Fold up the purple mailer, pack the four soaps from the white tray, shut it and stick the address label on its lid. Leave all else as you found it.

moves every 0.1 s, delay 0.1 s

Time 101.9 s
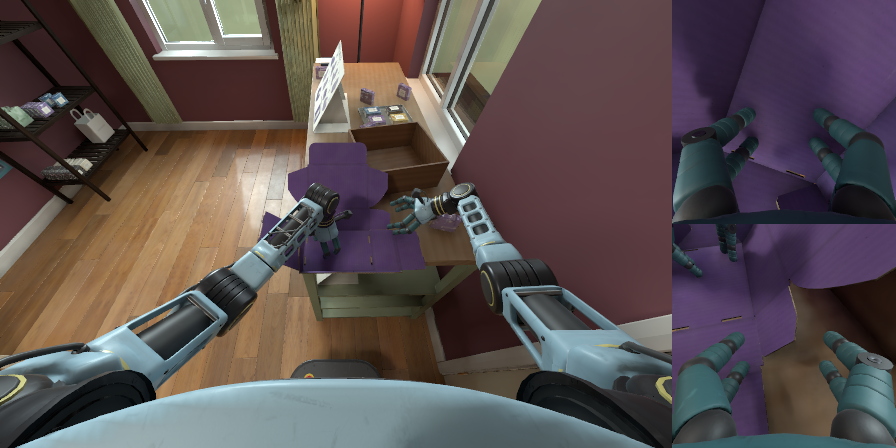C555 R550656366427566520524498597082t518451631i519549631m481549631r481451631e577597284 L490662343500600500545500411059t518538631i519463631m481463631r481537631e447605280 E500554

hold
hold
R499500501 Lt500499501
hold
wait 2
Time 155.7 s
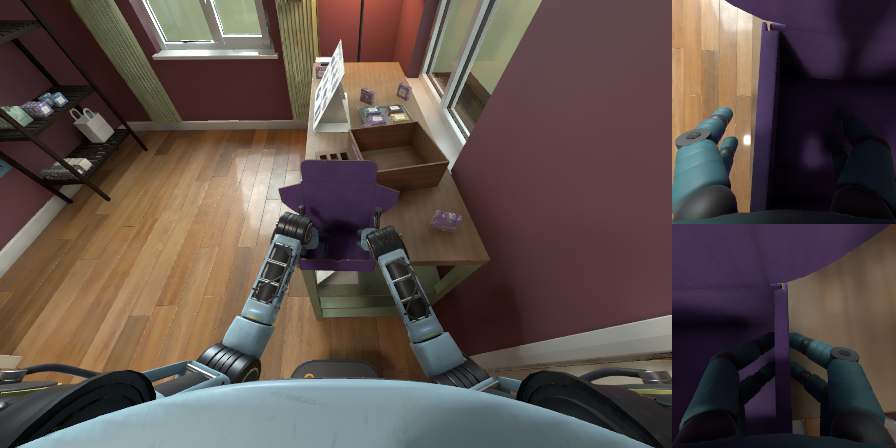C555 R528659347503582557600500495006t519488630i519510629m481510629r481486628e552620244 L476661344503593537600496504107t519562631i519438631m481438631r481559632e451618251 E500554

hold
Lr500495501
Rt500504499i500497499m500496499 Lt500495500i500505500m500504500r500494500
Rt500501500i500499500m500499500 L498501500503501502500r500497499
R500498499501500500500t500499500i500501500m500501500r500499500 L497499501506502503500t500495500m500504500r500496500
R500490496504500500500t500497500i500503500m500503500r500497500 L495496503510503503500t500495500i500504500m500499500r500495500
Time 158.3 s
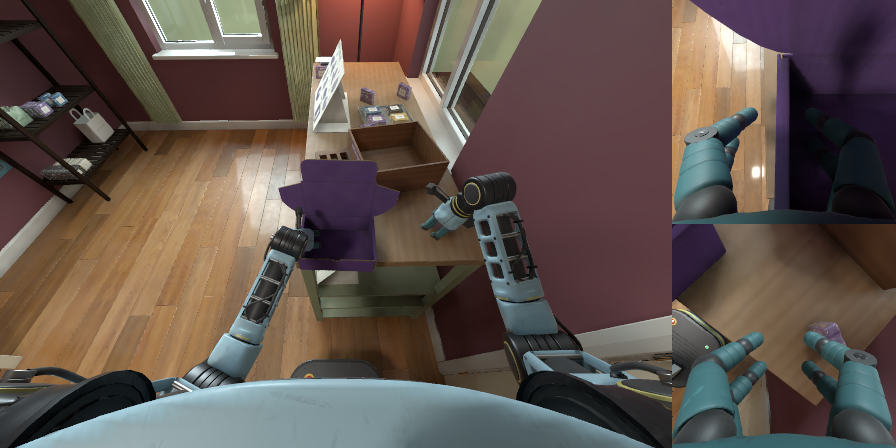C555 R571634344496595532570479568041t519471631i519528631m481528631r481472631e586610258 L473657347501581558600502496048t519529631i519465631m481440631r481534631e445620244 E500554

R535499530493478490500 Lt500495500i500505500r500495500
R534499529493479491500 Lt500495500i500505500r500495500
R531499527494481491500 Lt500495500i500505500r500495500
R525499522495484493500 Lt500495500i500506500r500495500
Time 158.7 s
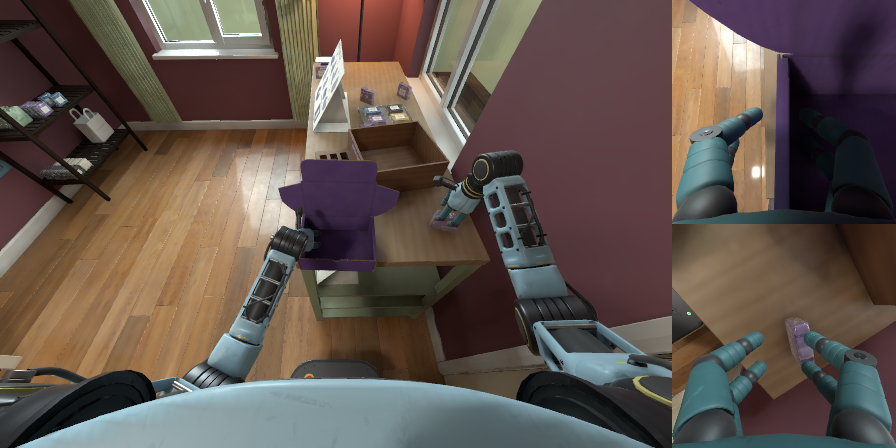C555 R584634355500598522546481587041t519471631i519528631m481528631r481472631e590602269 L473657347501581558600502496035t519522631i519471631m481440631r481528631e445620243 E500554

R518499516496488494500 Lt500495500i500506500r500495500
R510499509 Lt500495500i500506500r500495500
Lt500495500i500506500r500495500
Lt500495500i500506500r500495500
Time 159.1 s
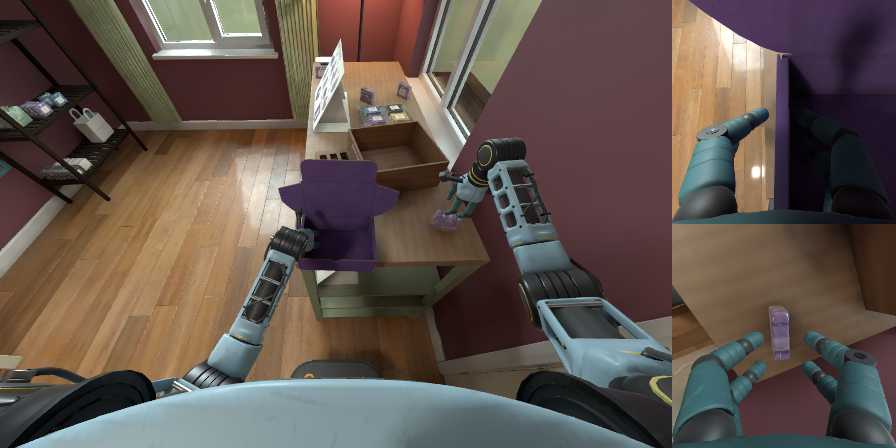C555 R592634361504599516530483594041t519471631i519528631m481528631r481472631e590595277 L473657346501581558600502496023t519516631i519477631m481440631r481522631e445620243 E500554

Lt500495500i500506500r500495500
R499499499 Lt500495500i500506500r500495500
Lt500495500i500506500r500495500
Lt500495500i500506500r500495500
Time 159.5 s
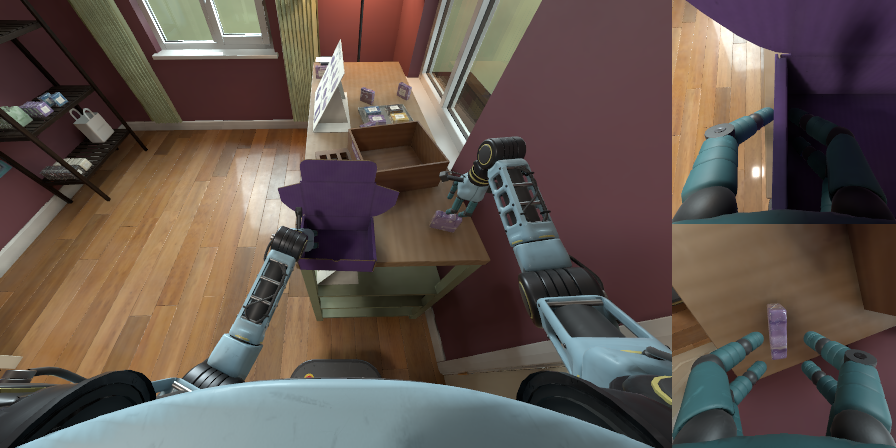C555 R592634362504599516530483594041t519471631i519528631m481528631r481472631e590595277 L473657346501581558600502496010t519510631i519484631m481440631r481516631e445620243 E500554

Lt500500499i500501500r500495500
R498498498 L498500499t500500499r500495500
Lr500495500
Li500501499r500495500
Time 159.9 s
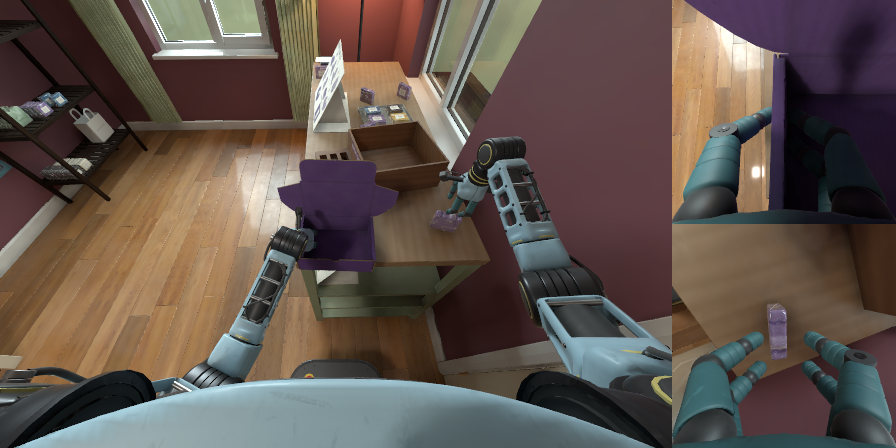C555 R592634362504599516530483594041t519471631i519528631m481528631r481472631e590595277 L473657347501581558600502496008t519509631i519485632m481440631r481512631e445620243 E500554

R498499498 Lt500497499i500507497m500504501r500496498
Lt500491496i500517493m500516503r500487493
Lt500486493i500525488m500528503r500478487
R499499499 L499499499t500485492i500527486m500528501r500477486
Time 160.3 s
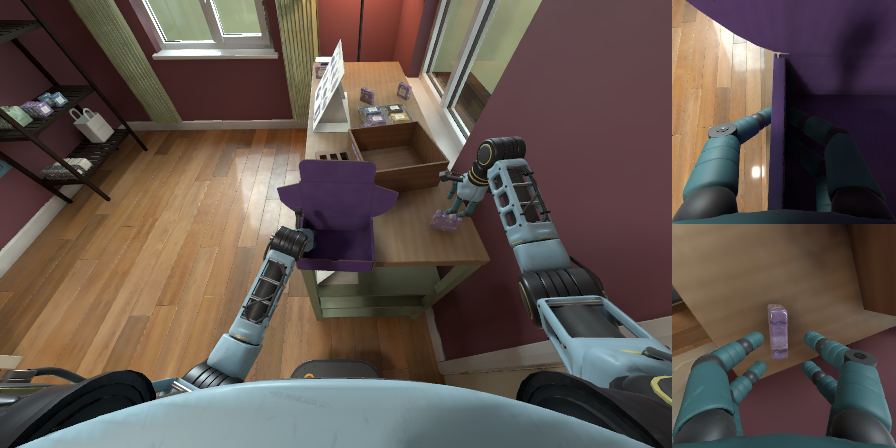C555 R592634361504599516530483594041t519471631i519528631m481528631r481472631e591595277 L472657346501582558600502496005t519508630i519486631m481444632r481508631e445620243 E500554

R500502499 Lt500485492i500530484m500522500r500481489
R500510499 Lt500485492i500531483m500508500
R500520500 Li500530484m500497501
R500531500 Lm500493501
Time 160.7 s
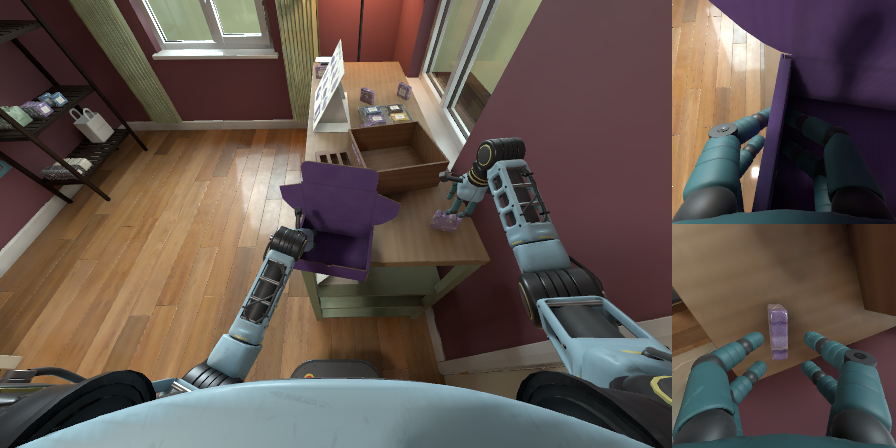C555 R592635361504599516530483594041t519471631i519528631m481528631r481472631e590595277 L472657347501581558600502496003t518506629i519486631m481471634r481501628e445620243 E500554

R501535500 Li500530483m500495500r500484490
R501534500 Lm500500499
R500530500
R499524499 Lm500503500r500485491
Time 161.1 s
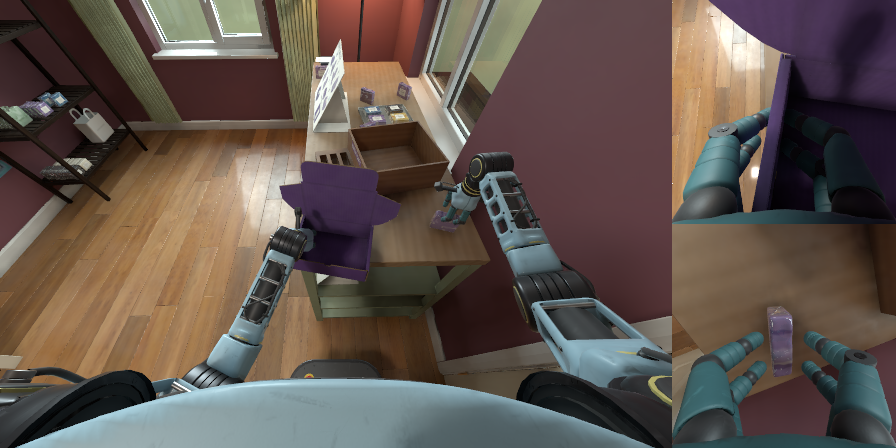C555 R592646362504599516530484594041t519471631i519528631m481528631r481472631e589597276 L472657347501581558600502496003t518505629i519486631m481465635r481501628e445620243 E500554

R499517499
R499509499 Lt501485492m500500501
hold
hold
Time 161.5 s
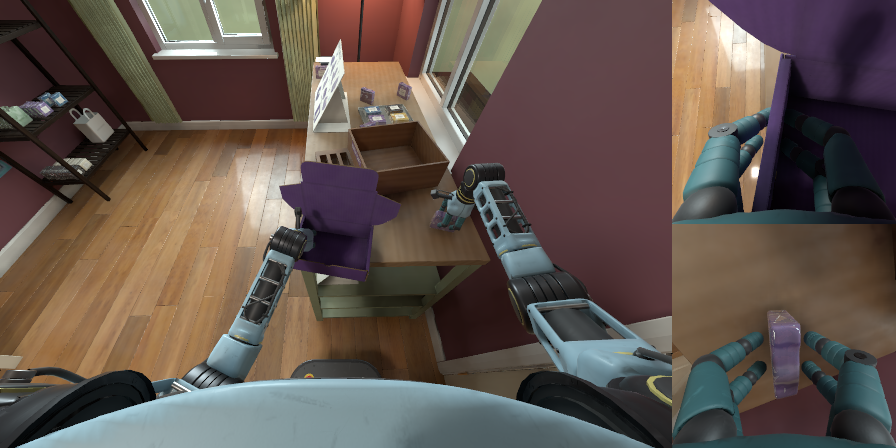C555 R592653362504599516530483594041t519471631i519528631m481528631r481472631e587598276 L472657346501581558600502496003t518505629i519486631m481467635r481501628e445620243 E500554

Rt500504501i500495500m500496501r500505500 Lr500486492
hold
Rt500504500i500495500m500495500r500505500
Rt500505500i500495500m500494500r500505500
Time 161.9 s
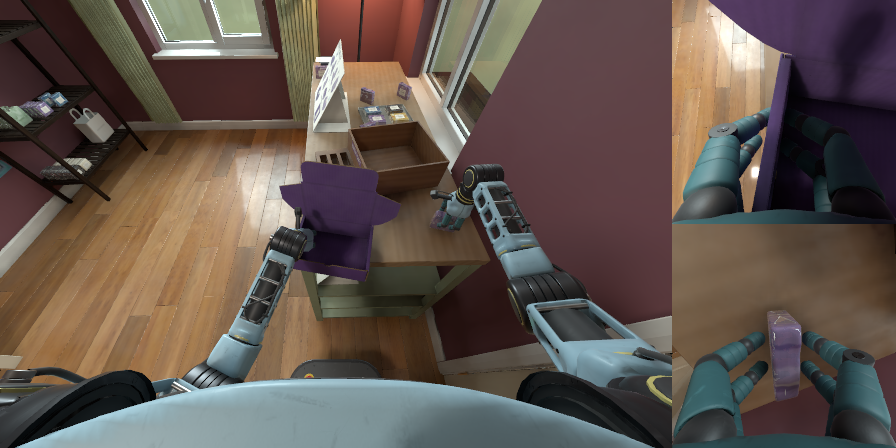C555 R592653362504599516530483594036t519474631i519525631m481526631r481475631e587598276 L472657347501581558600502496003t518505629i519486631m481466635r481501628e445620243 E500554

Rt500506500i500495500m500494500r500505500 Lm500501499r500487493
Ri500495500m500495500r500505500
Rt500505500i500495500m500494500r500505500
Rt500503499i500496499m500495499r500504499
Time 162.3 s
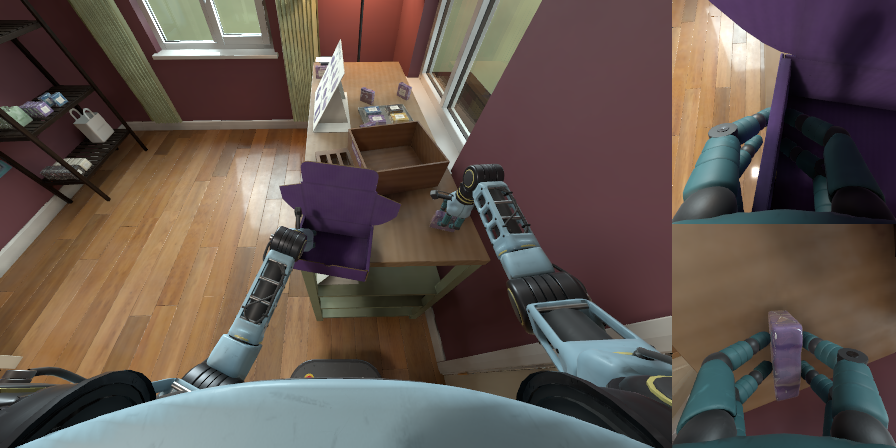C555 R592653362504599516530483594025t519479631i519520631m481520632r481479631e587598276 L472657347501581558600502496003t518506629i519486631m481467634r481501628e445620243 E500554

Rt500510496i500485494m500484494r500515494
Rt500516493i500475489m500474488r500525489
R499494499t500519492i500471486m500471485r500529486 L499496499t500486492i500531482r500488493
R499484498 L499489499
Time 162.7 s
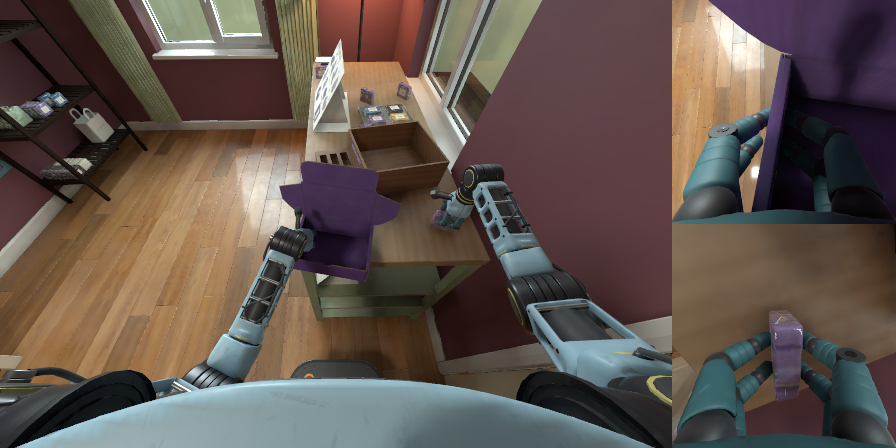C555 R592653362504599516530483594021t519482631i519519631m481518631r481481631e587598276 L472657346501581558600502496003t518506629i519486631m481467634r481501628e445620243 E500554

R499472497500498500500 L499482498
R498463493500495500500m500472486 L500476497r500489494
R496463489500490500500 L500473494
R494472484500485499500 L500470490t501485492r500492496e500500501
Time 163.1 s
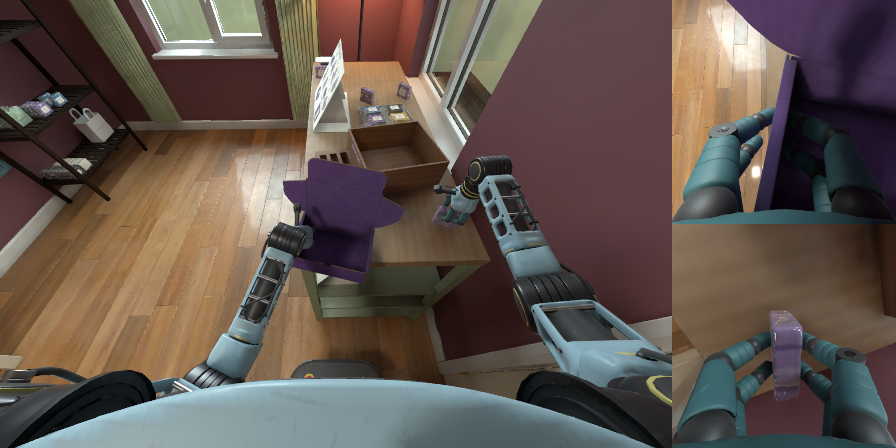C555 R592645361504599517527483595020t519482630i519518631m481518631r481482631e589597275 L472652346501581558600502496003t518506629i519487631m481467634r481500628e445620243 E500554

R493483480500480499500 L499469487
R492490478500477499500 L499468485t501485492i499531481m500509499r499495497
R492493479500475499500 L499468484
R493494479500475499500e516498485 L499467483r499497498
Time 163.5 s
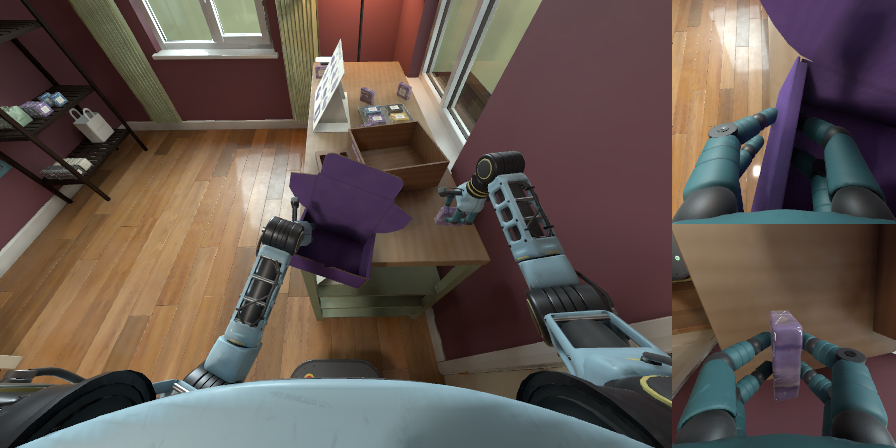C555 R590639355501598518506482598020t519482630i519518631m481518631r481482631e593598271 L472642342500581558600502496003t517507630i519488630m481471634r481498627e445620242 E500554

R493495480499475500500 L499469483i499530482m500502500r499498499
R493495480499476500500 L499472485
R493495480499476500500 L500478488t502483491i499529483r499496498
R493495480500475499500 L499486493
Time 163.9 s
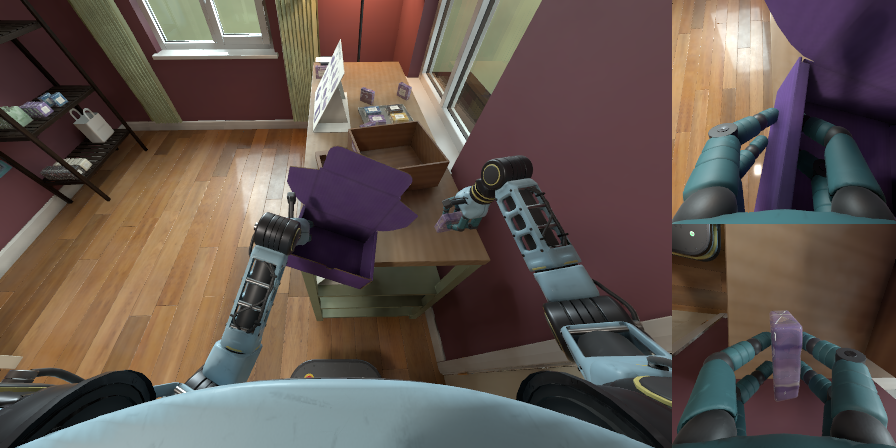C555 R588638349497599517478483596020t519482630i519518631m481518631r481482631e598598266 L472632337500581558600503496003t517508630i519488630m481474634r481499628e446620241 E500554

R493495481500475499500 L499493496
R493495482500475499500
R493495482500476499500
R493495482500476499500
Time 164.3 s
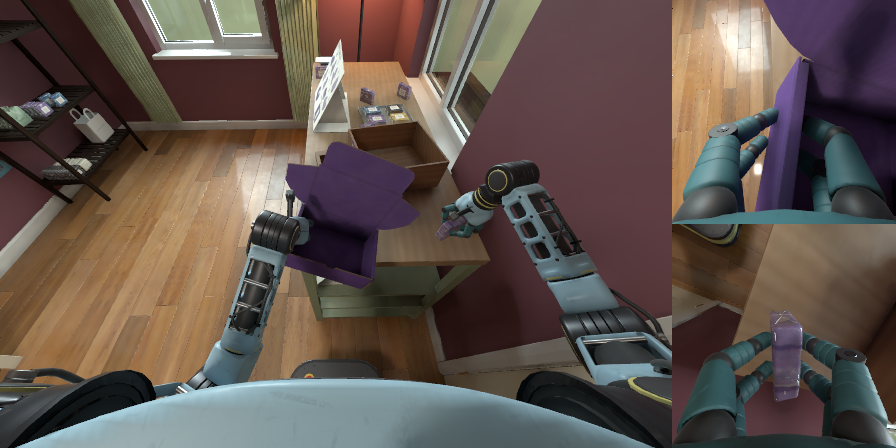C555 R586636343494599516452483586020t519482630i519518631m481518631r481482631e602597261 L472630336500581558600503496003t518508630i519488630m481474634r481499628e447620241 E500554

R493495481500476499500
R493495481499475500500
R494495481499475499500
R493495482499476499500
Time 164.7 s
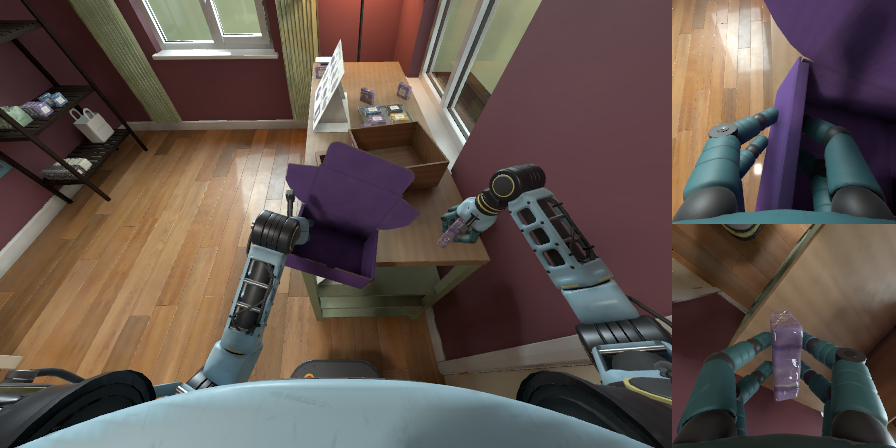C555 R584635338490599513431484570020t519482630i519518631m481518631r481482631e606595257 L472630336500581558600503496003t518508630i519488630m481474634r481499628e447620241 E500554

R493495482500476499500
R493495482500476500500
R493494482500475500500
R493495481500475499500
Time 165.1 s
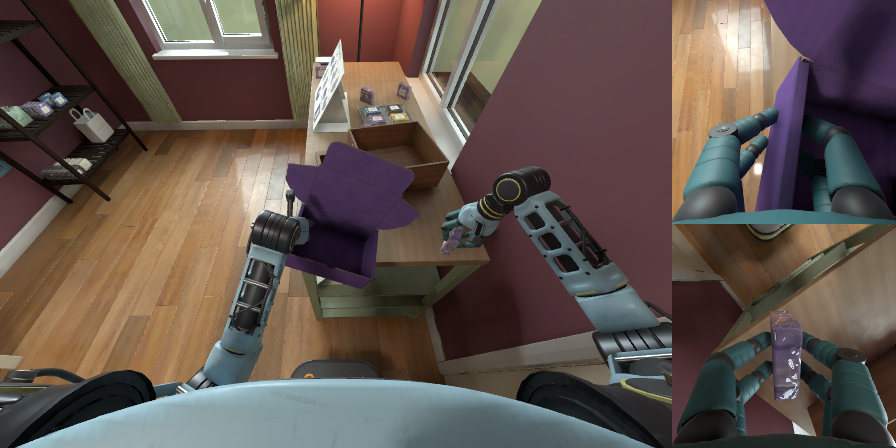C555 R582634332488599511414484549020t519482630i519518631m481518631r481482631e609593254 L472630336500581558600503496003t518508630i519488630m481474634r481499628e447620241 E500554

R493495481500476499500 L499499499500500499500i499529484m499502500r499495498
R493495480500476499500 Li499529484r499495498
R492495480499476499500 Li499529484r499495498
R492494479499475499500 Li499529484r499495497
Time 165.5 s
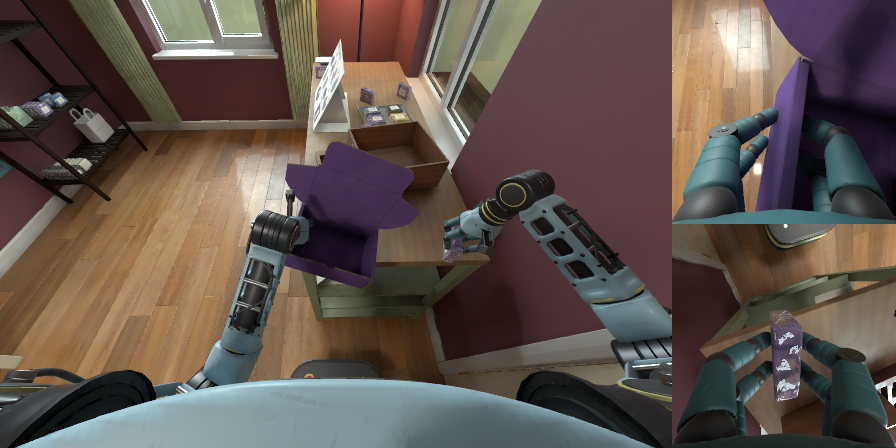C555 R579633326487599507404485523020t519482630i519518631m481518631r481482631e612590251 L472630336501582558600502496003t518508630i519488630m481474634r481499628e447620241 E500554

R492494479499476499500 Li499529484m499502500r499495497
R492495480500477500500 Li499529484m499502500r499495497
R493495482500480500500 Li499529483m499502499r499496497
R494496485500484500500 Lt502483490i499529483m499502499r499495497
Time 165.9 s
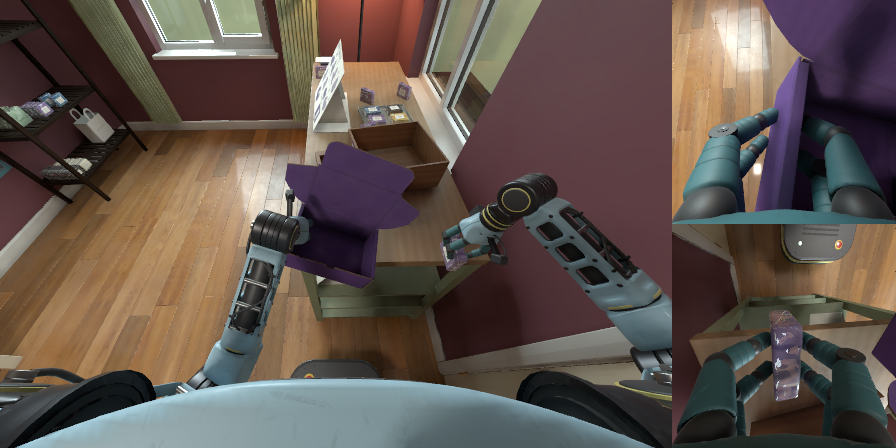C555 R577631320486599503401486497020t519482630i519518631m481518631r481482631e614587249 L472630337501582558600502496003t518508630i519488630m481474634r481499628e447620241 E500554

R496496489500489499500 Li499529483m499502499r499495497
Li499529483r499495497
Li498529483m499501500r499495497
Li498529483m499501500r499495497
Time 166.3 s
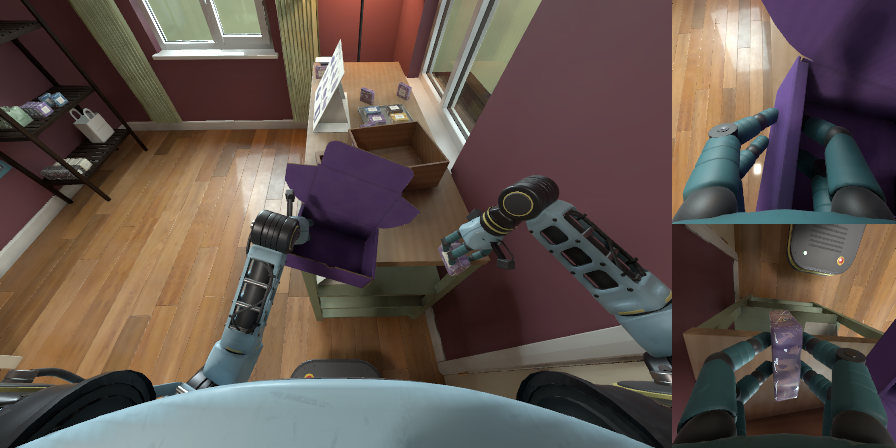C555 R576630317487599502402487485020t519482630i519518631m481518631r481482631e616585247 L472630337501582558600502496003t518508630i519488630m481475633r481499628e447620241 E500554

R499499499 Li498529483m499501500r499495497
Lt501482490i498529483m499502499r499495497
Li498529483m499502499r499495497
Li498529483m499502500r499495497 B500502498
Li498529483m499502500r499495497 B501507493
Li498529483m499502500r499495497 B501513487
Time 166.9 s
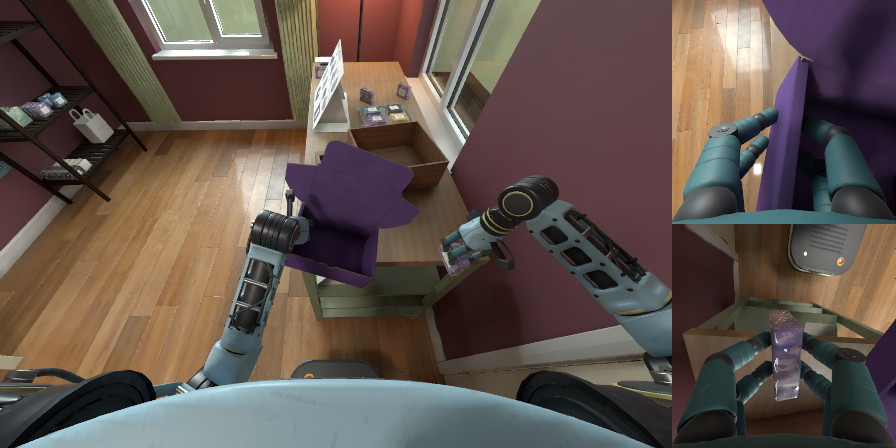C555 R576631317487599501402487485020t519482630i519518631m481518631r481482631e616585248 L472630337501582558600502496003t518508630i519488630m481475633r481499628e447620241 E500554

R497498499500500500500 Li498529484m499502500r499495498 B502519481
Li498529484m499502500r499495498 B503524476
Li498529484m499502500 B504529471
Li498529484m499502500r499495497 B504534466
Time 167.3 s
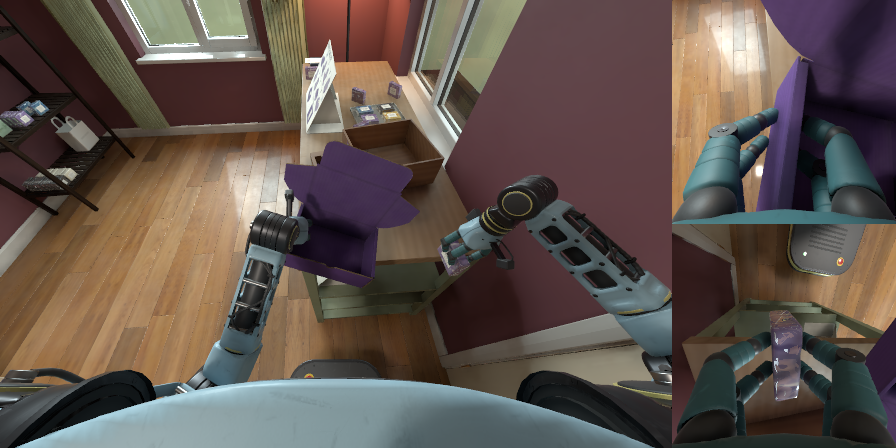C555 R575630317486599501402487485020t519482630i519518631m481518631r481482631e615586248 L472630337501581558600502496003t518508630i519488630m481475633r481499628e446620241 E500554

Li498529484m499502500r499495497 B505539461
Li498529484m499502500r499495497 B506544456
Li498529483m499502499r499495497 B507548451
Li498529483m499502499r499495497 B507553447
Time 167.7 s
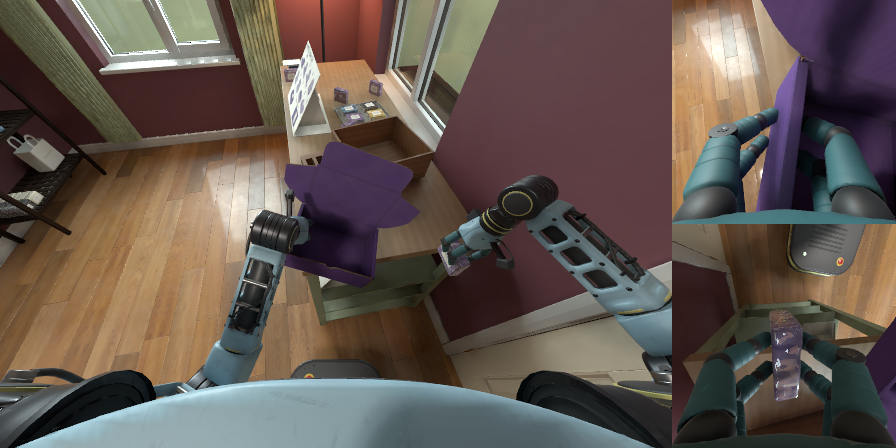C555 R576631317486599501402487485020t519482630i519518631m481518631r481482631e617586250 L472630337501581558600502496003t518508630i519488630m481475634r481499628e448620240 E500554

Li498529484m499502499r499495497 B508557443
Li498529484m499502500r499495497 B509560439
Li498529483m499502499r499495497 B510563436
Li498529483m499502499r499495497 B511566433
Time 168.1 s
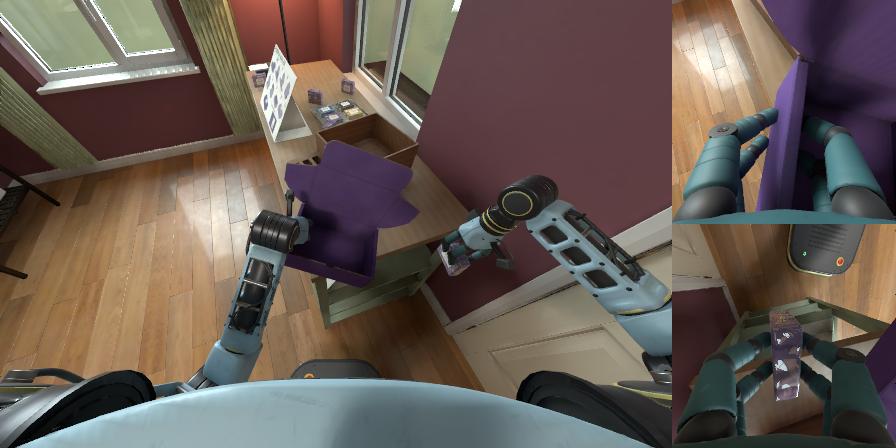C555 R576630317486599501402487485020t519482630i519518631m481518631r481482631e618586250 L472630337501581558600502496003t518508630i519488630m481475633r481499628e449620240 E500554

Li498529483m499502499r499495497 B511569431
Li498529483m499502499r499495497 B511571428
Li498529484m499502500 B512573426
Li498529483m498502500r499495497 B513574425
